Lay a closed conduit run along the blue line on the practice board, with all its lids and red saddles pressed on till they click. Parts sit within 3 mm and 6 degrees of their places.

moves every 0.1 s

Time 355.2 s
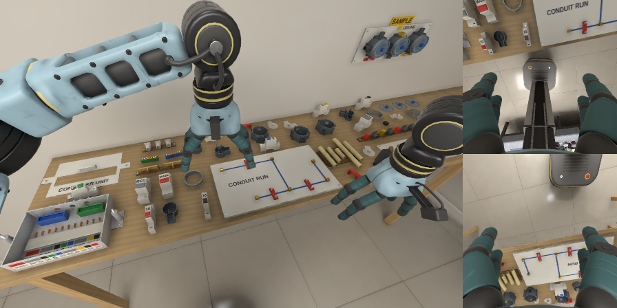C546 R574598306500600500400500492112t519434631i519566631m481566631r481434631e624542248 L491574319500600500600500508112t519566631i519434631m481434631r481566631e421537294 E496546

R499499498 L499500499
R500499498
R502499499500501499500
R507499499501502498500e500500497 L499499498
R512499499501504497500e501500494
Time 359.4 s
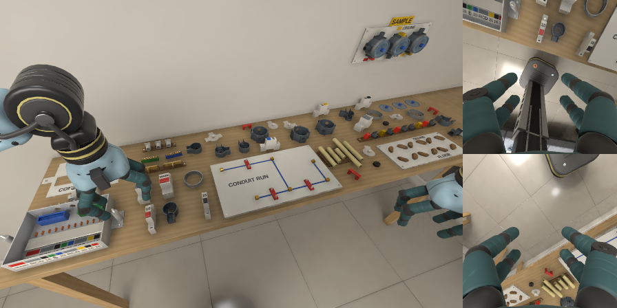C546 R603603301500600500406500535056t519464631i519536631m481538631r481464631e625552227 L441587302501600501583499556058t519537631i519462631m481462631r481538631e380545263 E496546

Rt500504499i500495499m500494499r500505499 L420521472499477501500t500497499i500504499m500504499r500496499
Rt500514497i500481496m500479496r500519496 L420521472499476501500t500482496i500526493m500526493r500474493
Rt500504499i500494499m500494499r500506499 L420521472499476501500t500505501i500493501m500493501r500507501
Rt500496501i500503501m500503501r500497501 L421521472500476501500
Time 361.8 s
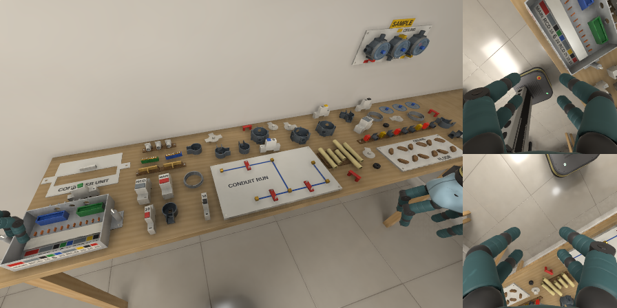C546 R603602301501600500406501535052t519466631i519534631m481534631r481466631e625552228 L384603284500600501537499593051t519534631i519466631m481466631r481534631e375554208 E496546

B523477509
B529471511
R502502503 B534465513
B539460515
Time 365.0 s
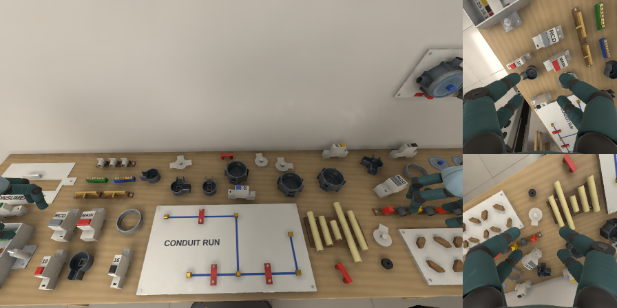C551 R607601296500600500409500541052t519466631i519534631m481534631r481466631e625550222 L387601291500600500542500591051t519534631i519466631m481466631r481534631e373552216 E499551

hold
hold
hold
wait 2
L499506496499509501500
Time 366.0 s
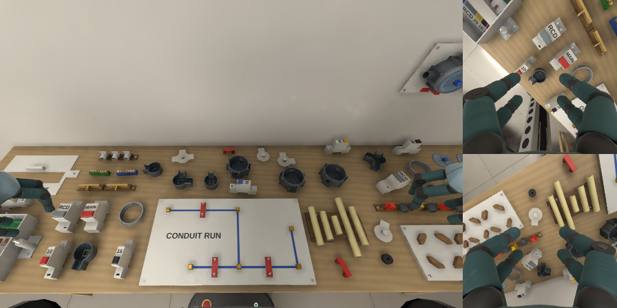C552 R608601295500600500409500542052t519466631i519534631m481534631r481466631e625549221 L387607289497600497568505573051t519534631i519466631m481466631r481534631e374550216 E500552

L495533482495547507500e502499491
L495533482496547507500
L496532483497546507500
L497528485498540507500
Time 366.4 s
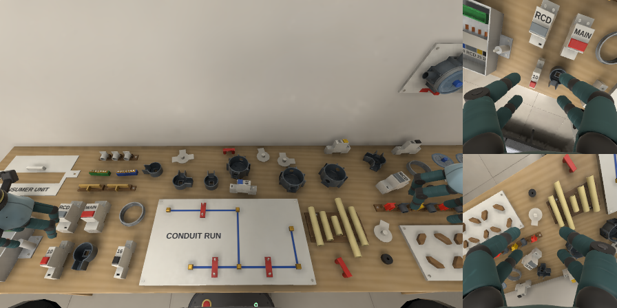C552 R608601295500600500409500542052t519466631i519534631m481534631r481466631e625549221 L385619284486599496595514527051t519534631i519466631m481466631r481534631e375550213 E500552

L497522487499532505500
L498513492500520503500
hold
L500502498
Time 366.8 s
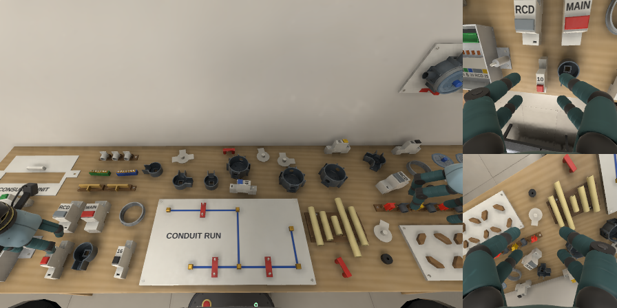C552 R608601295500600500409500542052t519466631i519534631m481534631r481466631e624549221 L384625281481598500598519499051t519534631i519466631m481466631r481534631e376548210 E500552

hold
hold
hold
B500496500
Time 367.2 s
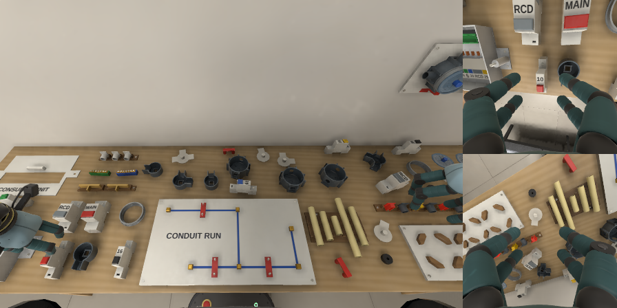C552 R608601295500600500409500542052t519466631i519534631m481534631r481466631e625549221 L384625281481598500598519498051t519534631i519466631m481466631r481534631e376548210 E500552

B500485501
L501499500 B499472502
B499467503
B499474502
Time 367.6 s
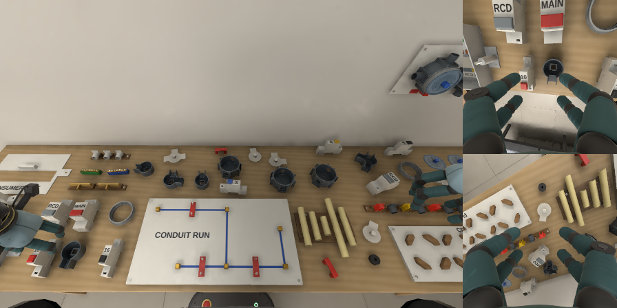C552 R608601295500600500409500542052t519466631i519534631m481534631r481466631e623549221 L384624281481598500598519498051t519534631i519466631m481466631r481534631e374548210 E500552

B500488501
hold
hold
hold
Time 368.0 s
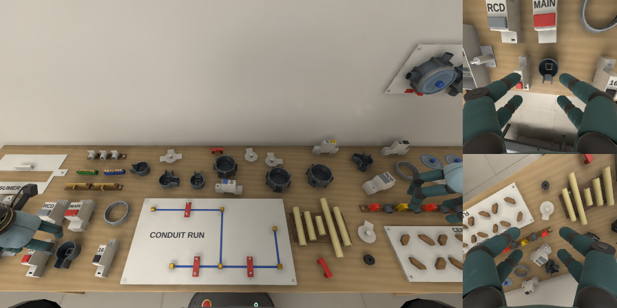C552 R607600295501600500409501542052t519466631i519534631m481534631r481466631e626549221 L384625281482598500598518498051t519534631i519466631m481466631r481534631e377548210 E500552

hold
hold
hold
hold
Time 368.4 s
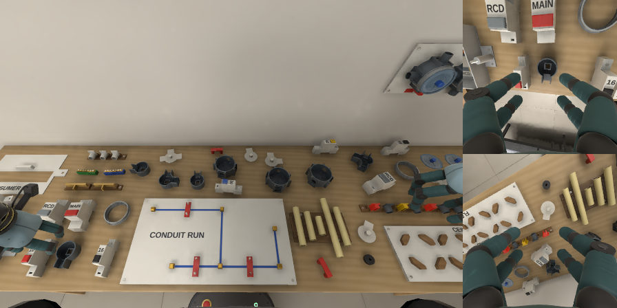C552 R607601295500600500409500542052t519466631i519534631m481534631r481466631e624549221 L383624281481598500598519498051t519534631i519466631m481466631r481534631e375548210 E500552

hold
hold
hold
hold
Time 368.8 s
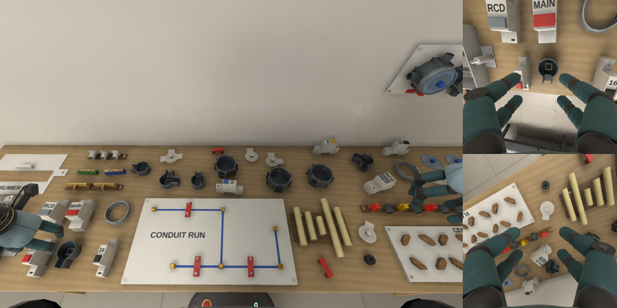C552 R608601295501600500409501542052t519466631i519534631m481534631r481466631e625549221 L384625281481598500598519498051t519534631i519466631m481466631r481534631e376548210 E500552

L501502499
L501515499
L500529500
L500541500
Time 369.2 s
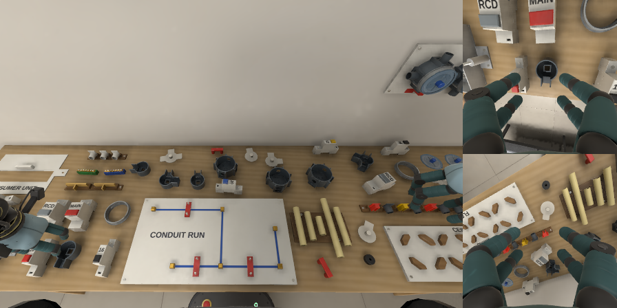C552 R608601295500600500409500542052t519466631i519534631m481534631r481466631e624549221 L384631281481598500598519498051t519534631i519466631m481466631r481534631e375548212 E500552

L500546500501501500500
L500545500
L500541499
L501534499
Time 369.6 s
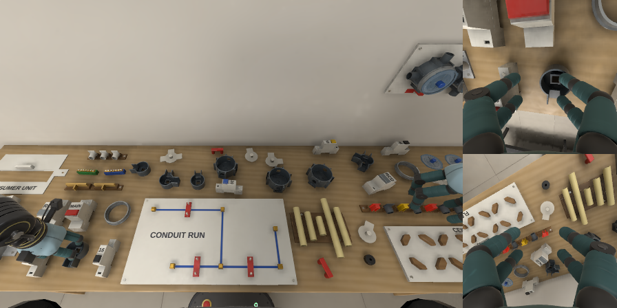C552 R608601295500600500409500542052t519466631i519534631m481534631r481466631e625549221 L384644281481598501598519498051t519534631i519466631m481466631r481534631e373549220 E500552

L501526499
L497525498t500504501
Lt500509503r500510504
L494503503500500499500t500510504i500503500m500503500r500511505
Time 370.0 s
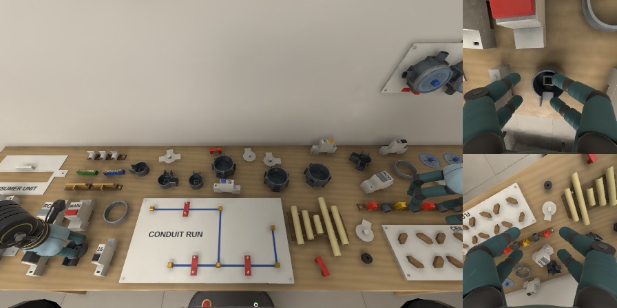C552 R606602295500600500409500542052t519466631i519534631m481534631r481466631e622549222 L383646282484599503599516498041t519523628i519466631m481466631r481523627e369549223 E500552

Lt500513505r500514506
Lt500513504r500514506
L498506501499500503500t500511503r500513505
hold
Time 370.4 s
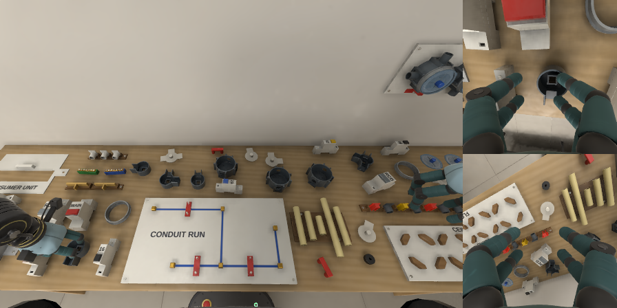C552 R608601295500600500409500542052t519466631i519534631m481534631r481466631e624550222 L385645282486599503599514498046t519531632i519469631m481469631r481528631e372549221 E500552

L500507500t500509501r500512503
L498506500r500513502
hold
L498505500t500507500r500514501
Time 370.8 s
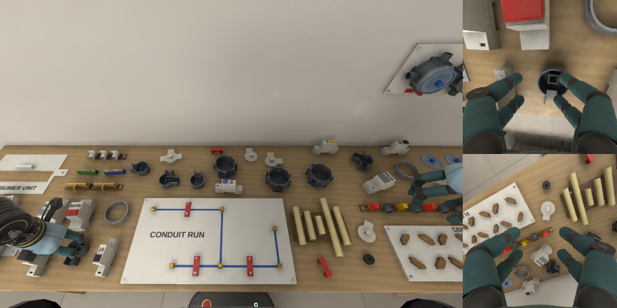C552 R608601295500600500409500542052t519466631i519534631m481534631r481466631e624549221 L385644282485599502599515498049t519534632i519469631m481469631r481529632e372549220 E500552

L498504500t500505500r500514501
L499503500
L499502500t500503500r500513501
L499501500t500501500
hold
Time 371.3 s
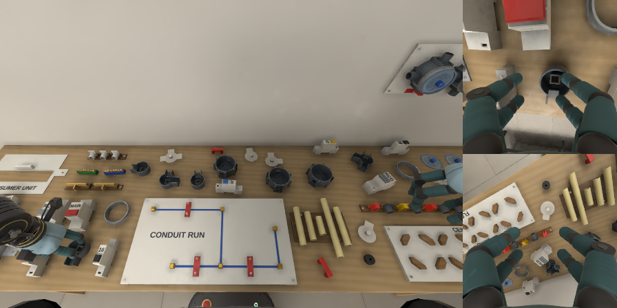C552 R608601295500600500409500542052t519466631i519534631m481534631r481466631e624549221 L384644282484599502599516498052t519536632i519469631m481469631r481533632e373548220 E500552

L499500500t500501500i500498500m500498500r500514500
L499494499t500498499
L499486499t500497499r500508499
L501478500500501498500r500500499
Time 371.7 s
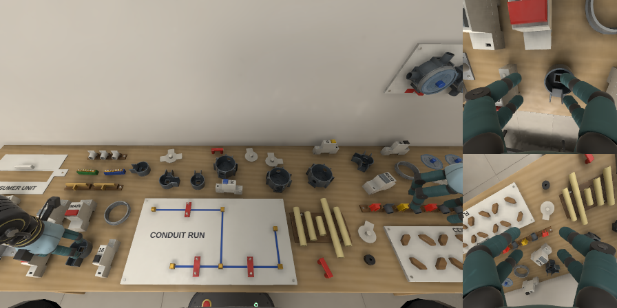C552 R608601295500600500409501542052t519466631i519534631m481534631r481466631e625549221 L384641282484599502599516498051t519534631i519467631m481467631r481544632e373548219 E500552

L506474500500501495500r500492499
L510475501499501490500r500490500
L513476501498501487500r500492500
L511482502498501488500
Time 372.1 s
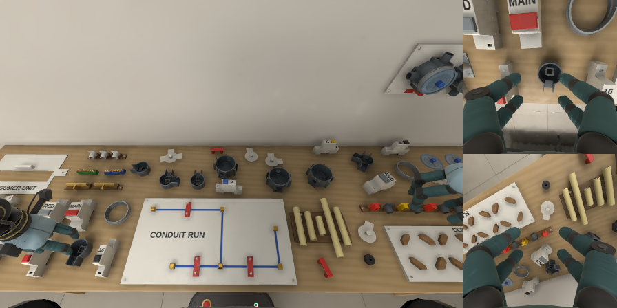C552 R608601295500600500409500542052t519466631i519534631m481534631r481466631e624549221 L388633282495600501600505496050t519534631i519467631m481467631r481535631e374546215 E500552

L507489501499501493500
hold
hold
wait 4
L499501499
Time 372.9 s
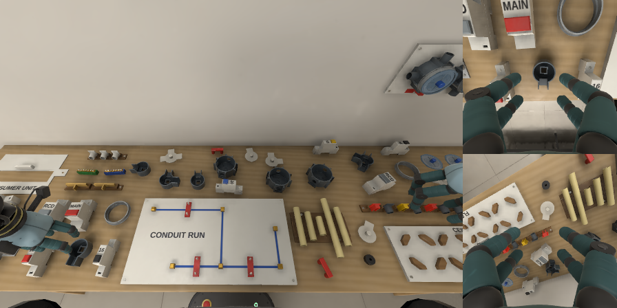C552 R608601295500600500409500542052t519466631i519534631m481534631r481466631e625549221 L389631283499600500600501496050t519534631i519467631m481467631r481534631e375546214 E500552

hold
hold
hold
L503516499500501499500
L505531499
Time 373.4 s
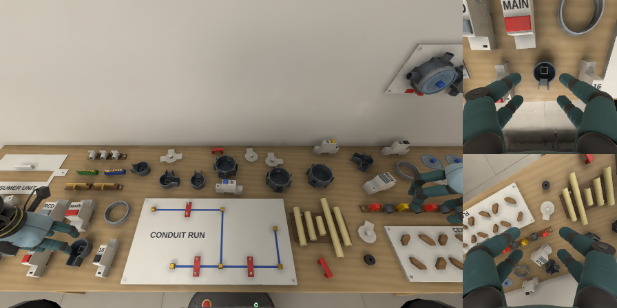C552 R608601295500600500409500542052t519466631i519534631m481534631r481466631e625549221 L389632282499600500600501496050t519534631i519467631m481467631r481534631e374546214 E500552

L506541499500501499500e493508519
L505541499e494508519
L503535499e495508518
L501528498
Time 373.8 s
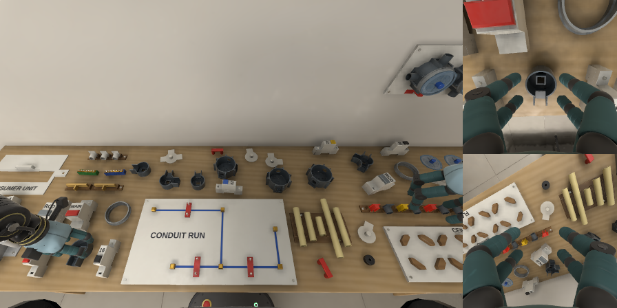C552 R608602295500600500409500542052t519466631i519534631m481534631r481466631e625549221 L391647282500600500600500495050t519534631i519467631m481467631r481534631e372550221 E500552

L500517499
L500508499
hold
R500500499
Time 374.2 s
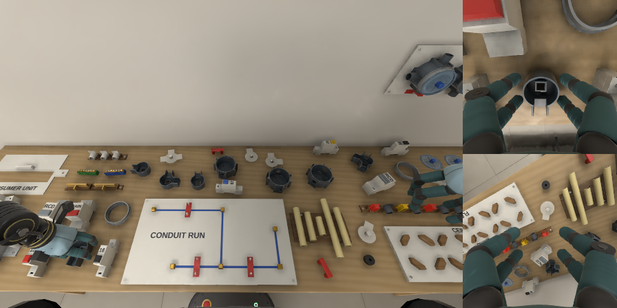C552 R608601295500600500409500542052t519466631i519534631m481534631r481466631e624549221 L391651282500600500600500494050t519534631i519467631m481467631r481534631e372550224 E500552

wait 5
L500499500
hold
hold
hold
Rt500497500i500503500m500503500r500497500 Lt500495500i500505500m500505500r500495500
L501500499
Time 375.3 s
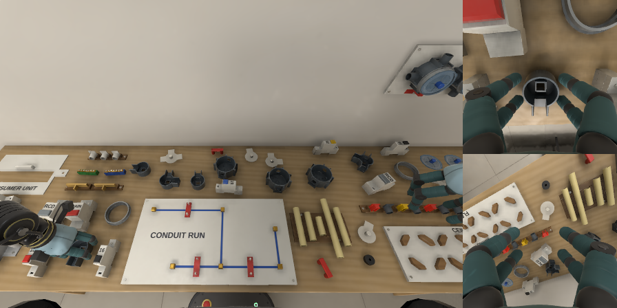C552 R608602295500600500409500542054t519465631i519535631m481535631r481465631e624549221 L391651282500600500600500494046t519531631i519469631m481469631r481532631e372550224 E500552

Lt500495500i500505500m500505500r500495500
Lt500495500i500505500m500505500r500495500
Lt500495500i500505500m500505500r500494500
L500499500t500495500i500505500m500505500r500494500
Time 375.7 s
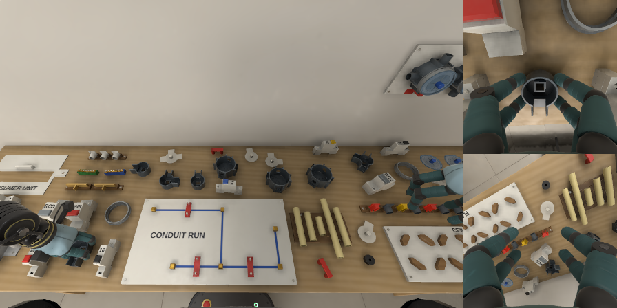C552 R608602295500600500409500542057t519463631i519536631m481537631r481464631e624549221 L391651282500600500600500494036t519526631i519474631m481474631r481526631e372550224 E500552

Lt500501500i500501500m500505500r500494500
Lt500498500i500505499m500504499r500495499
Lt500491498i500515496m500514496r500487496
Lt500487496i500519494m500518494r500482494
R502503506500503500500 L500495499r500482494
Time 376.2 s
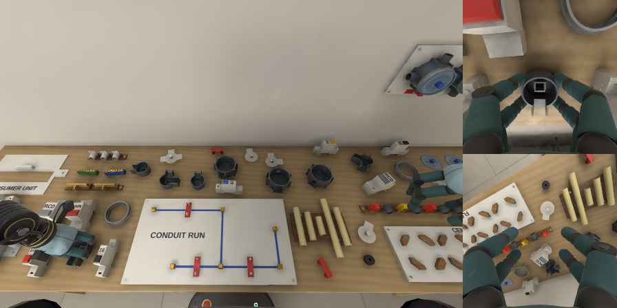C552 R608602295500600500409500542057t519463631i519537631m481537631r481463631e625549221 L391651282500600500600500494033t519524631i519476631m481476631r481524631e372550224 E500552

R504507520501508501500 L500487499
R508514536502515502500 L500477499
R510519551503522502500 L500471500m500517494
R513523561503526502500 L500462501i500519494m500519494r500482494
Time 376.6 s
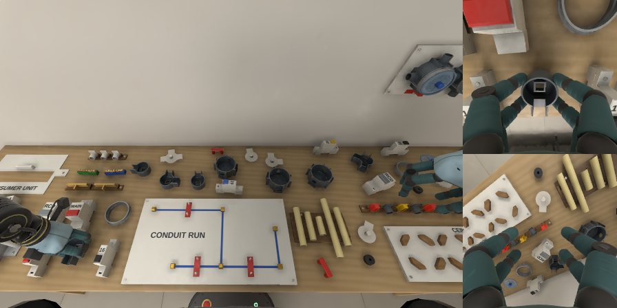C552 R610605305499600501416498554057t519463631i519537631m481537631r481463631e626550230 L391645282500600501600500495032t519524630i519476631m481476631r481524631e373549220 E500552

R513525566504528502500 L499453503t500487497i500521493m500521493r500480493
R513525568505529502500 L499446504500497500500t500486495i500524491m500523491r500477491e507498481
R513525568505529502500e492509556 L498444506500490500500t499485496i500525491m500524491r500476491e506501484
R513525567506530501500 L497446507499479500500
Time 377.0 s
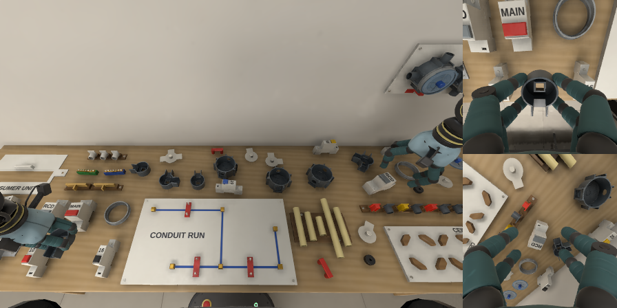C552 R614613328496600505438494578057t519463631i519537631m481537631r481463631e625552249 L391627284500600501600500498031t519523630i519476631m481477631r481523631e375547213 E500552

R513525567506533500500 L496450509499465499500
R512528563506532500500 L495453511500456499500
R511529556506527500500 L494453513500450499500
R509530545505519499500 L494456514500453500500e496504512
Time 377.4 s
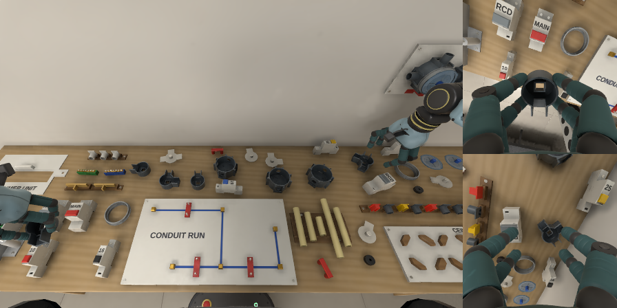C552 R618623349498599511469489594057t519463631i519537631m481537631r481463631e619556267 L389611287500600501591500541031t519524631i519476631m481477631r481523631e375548212 E500552

R507531532 L496462512500459500500e495506513
R504527520502505499500 L497473509500471500500e496505511
L498484504500483500500e498501509
R501507503 L499494501
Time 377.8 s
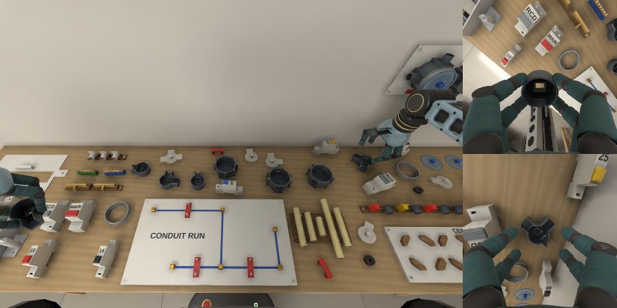C552 R620632358500599513478487597057t519463631i519537631m481537631r481463631e612561276 L388601291500600501569500572031t519524631i519476631m481477631r481523631e374549215 E500552

hold
R500500499 Lt500490497i500517494m500517494r500484494
hold
R500502499
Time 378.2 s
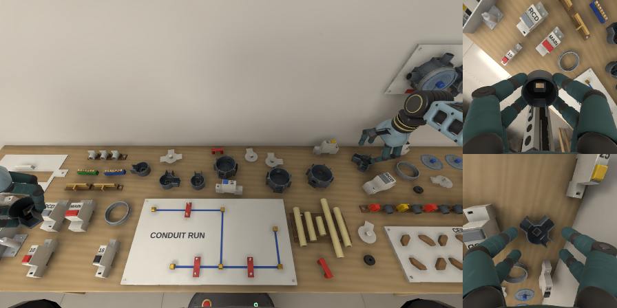C552 R620632359500599514478487597057t519463631i519537631m481537631r481463631e612561277 L388600291500600501567500574032t519524631i519476631m481476631r481524631e374549216 E500552

R500515500 Lr500483495
R501529501
R501539502501500500500
R501540502
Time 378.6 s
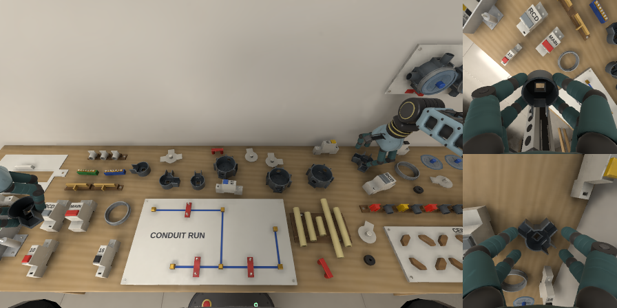C552 R620638359500599514478487597057t519463631i519537631m481537631r481463631e610564279 L388601291500600501568500574032t519524631i519476631m481477631r481524631e374549216 E500552

R501534500
R501527499
R500516498
R500508498
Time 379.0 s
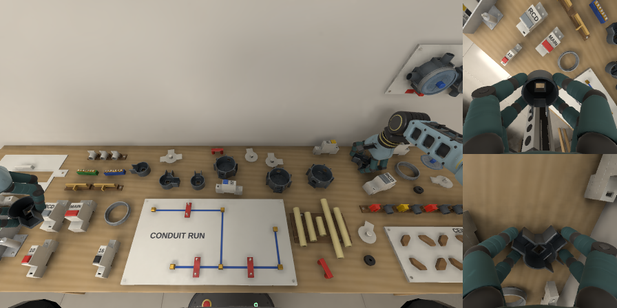C552 R620650359500599514478486597057t519463631i519537631m481537631r481463631e606569281 L388601291500600501568500574032t519524631i519476631m481477631r481524631e374549215 E500552

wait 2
Li501517495m501516495r501483495
hold
Rt500505500i500495500m500495500r500505500
R500500500
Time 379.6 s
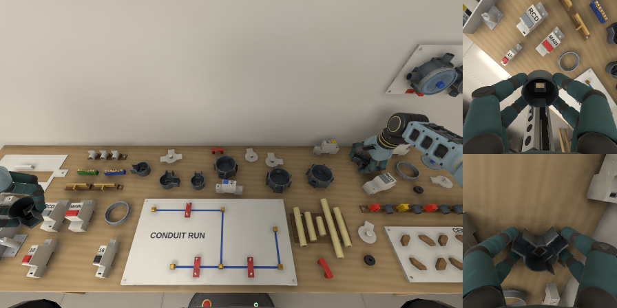C552 R620651359500599514478486597056t519464631i519536631m481536631r481464631e606569281 L388601291500600501568500574032t519524631i519476631m481477631r481524631e374549216 E500552

Rt500505500i500495500m500495500r500505500
R500499500t500505500i500495500m500495500r500505500
Rt500503499m500495499
Rt500508498i500487497m500486497r500514497
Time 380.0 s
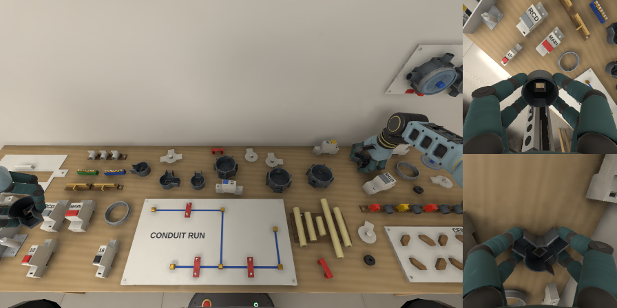C552 R620651360500599514478486597046t519469631i519531631m481532631r481468631e606569281 L388601291500600500568500574032t519524631i519476631m481477631r481524631e374549216 E500552

Rt500514497i500478494m500476494r500523494
Rt500515497i500476493m500475493r500525493
R500495499 L510501500500502500500
R500486499t500513497m500476493 L526504503500505500500
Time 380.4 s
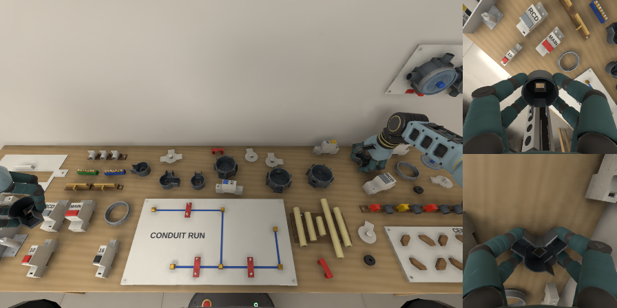C552 R620651360500599514478486597040t519472630i519528631m481530631r481469631e606569281 L389601291500600501568500573032t519524631i519476631m481477631r481524631e374549216 E500552

R500475499 L547508506500508500500
R501466498e512481493 L564512508500512500500
R500458493 L575514510500514499500t499489497i501518494m501517494r501482494
R498449487 L581515510500515499500t499487496i501521493m501520493r501479493
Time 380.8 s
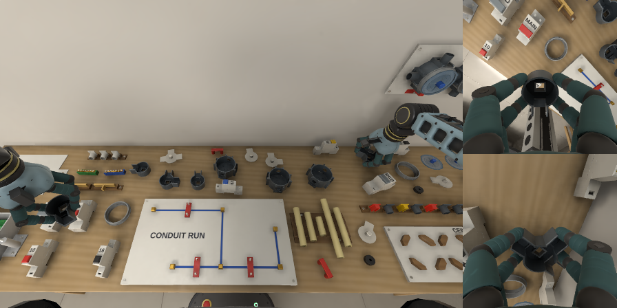C552 R620641359500599515478486597040t519472630i519528631m481530631r481469631e610564278 L407604294499600500576501565032t519524631i519476631m481477631r481524631e371549226 E500552

R495447478499505500500 L583515510500515499500t499485496i501523492m501522492r501477492
R494450469500513500500 L583515510500515499500t499484495i501524491m501523491r501476491
R492457459499525500500 L583515510500515499500i501524491m501523491r501476491e519513588
R490463449499538501500 L583515510500515499500i501524491m501523491r501476491
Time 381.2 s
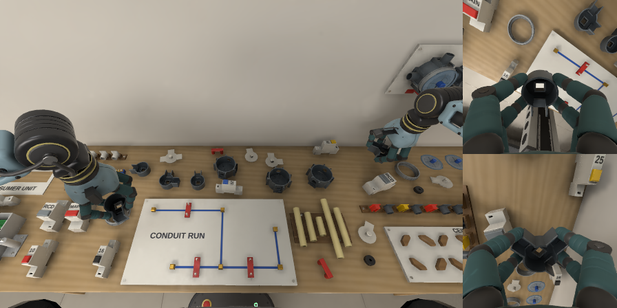C552 R619624350503599515490485598040t519472630i519528631m481530631r481469631e619556266 L434610298499600500586501551031t519524631i519476631m481477631r481523631e373553253 E500552

R488468439499546501500 L583515510500515499500
R486470431500549501500 L583515510500516499500
R485472426500549500500 L584515510500516499500
R484472423499549500500 L584515510501516498500e568513564
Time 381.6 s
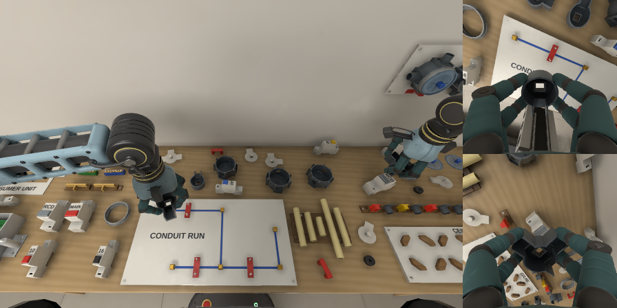C552 R615614329509599512542485589040t519472630i519528631m481530631r481469631e625552247 L462615302499600499594502534031t519524630i519476631m481477631r481523631e389559281 E500552

R484472423499549501500 L583515510501515498500i501524491m501523491r501477491
R484472424499549501500e500495445 L583515510501515498500i501524490m501523491r501477491
R485474430499545501500e497499449 L582515510501515499500i501524490m501523491r501477491
R487478439498539501500e494500458 L582515510501515499500i501524491m501523491r501477491
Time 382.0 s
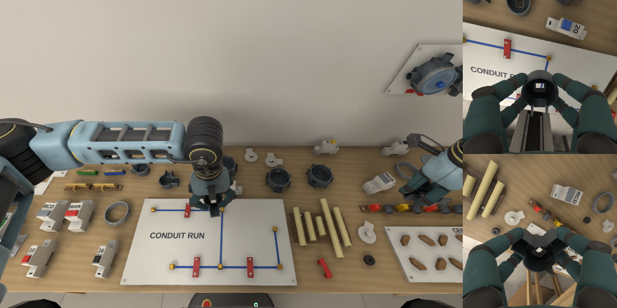C552 R610605304514599507583485554040t519472630i519528631m481530631r481469631e625550228 L490620306499600499598501517031t519524630i519476631m481477631r481523631e414562298 E500552

R491484456498528500500 L575513510501514499500i501524491m501523491r501476491
R494491474498516500500 L565511508501512499500i501524491m501523491r501476491
L547508506501509499500i501524491m501523491r501476491
L526505504i501524491m501523491r501477491
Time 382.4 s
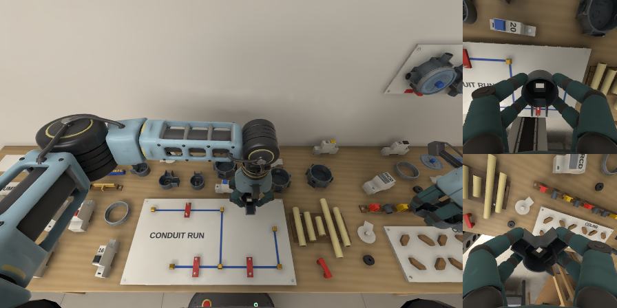C552 R608601294515599502593485533040t519472630i519528631m481530631r481469631e624550220 L510624309499600499600501504031t519524630i519476631m481477631r481523631e436564303 E500552

Li501524491m501523491r501477491
L501500500i501524491m501523491r501476491
Lt499490497i501517495m501516495r501484495
Li501517495m501516495r501484495
